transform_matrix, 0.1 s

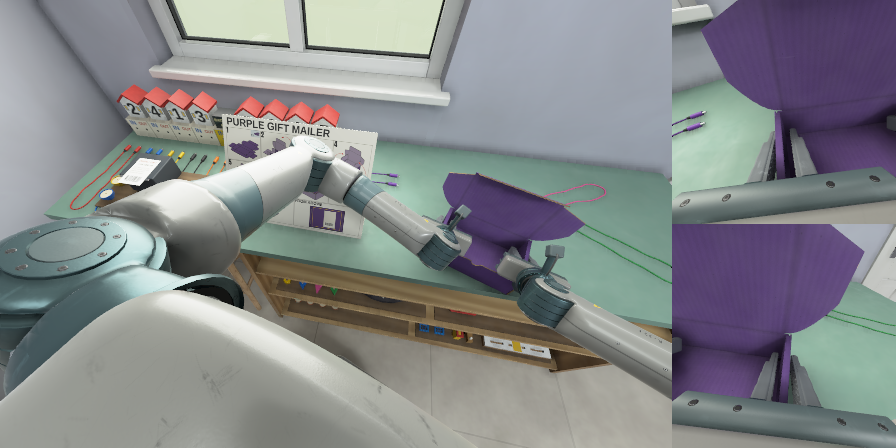R 672 -216 824, 82 0 -57, 0 -100 0, 22. L 674 -10 825, 82 -1 -57, -1 -100 0, 22. Base. Head 31 54. Camera 118 37 1451, 49 30 -82, 52 -85 0
right matrix: 0.570 -0.003 0.822 0.672 -0.005 -1.000 0.000 -0.216 0.822 -0.005 -0.570 0.824; gripper: 0.022
left matrix: 0.572 -0.011 0.820 0.674 -0.004 -1.000 -0.010 -0.010 0.820 0.002 -0.572 0.825; gripper: 0.022
base: 0.000 0.000 0.000
head: 0.549 0.950

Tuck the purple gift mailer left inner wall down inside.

right matrix: 0.577 -0.003 0.817 0.670 -0.003 -1.000 -0.002 -0.217 0.817 -0.001 -0.577 0.827
left matrix: 0.573 -0.011 0.820 0.674 -0.005 -1.000 -0.010 -0.009 0.820 0.001 -0.573 0.828
